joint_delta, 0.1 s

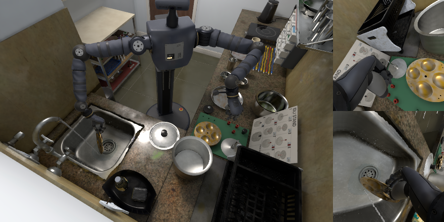R joints 30 94 -78 82 -33 37 8, 355 -600 11, 60 -24 -77, -22 87 -44, 0, tips 15 41 124, 21 52 125, 4 51 124, -12 51 121, -28 51 109. L joints 92 49 -98 108 54 -69 72, 585 206 205, 0 0 -100, -100 -9 0, 0, tips 21 -44 80, 18 -48 125, 6 -44 75, -10 -40 66, -22 -39 60. Torso joints 770. Base. Camera 1012 -303 1028, -56 16 -81, 26 96 1

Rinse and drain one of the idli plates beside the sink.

R505452507399515550464500t500539477i497476486m501492496r500497498l500500500 L500500500501500500500500t500500500i500499500m500499499r500500500l500500500 B500500500
